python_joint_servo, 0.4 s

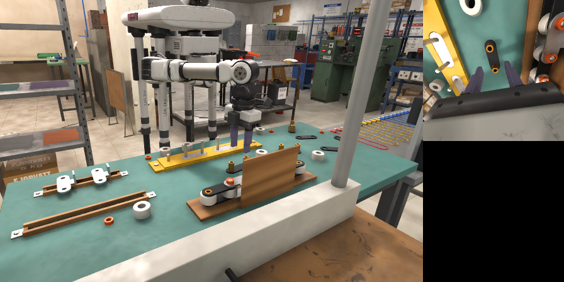R joints 68 100 -86 92 -80 93 -66, 748 -196 82, 0 0 -100, 100 2 0, 47. Torso joints 586. Base. Camera 1289 -702 399, -75 54 -38, 58 81 2
arm.servo_j([1.180, 1.739, -1.508, 1.602, -1.404, 1.628, -1.160])
arm.gripper.move(0.047)
torso.move(0.586)
base.move(0.000, 0.000, 0.000)

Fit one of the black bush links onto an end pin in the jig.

arm.servo_j([1.188, 1.690, -1.560, 1.628, -1.455, 1.576, -1.150])
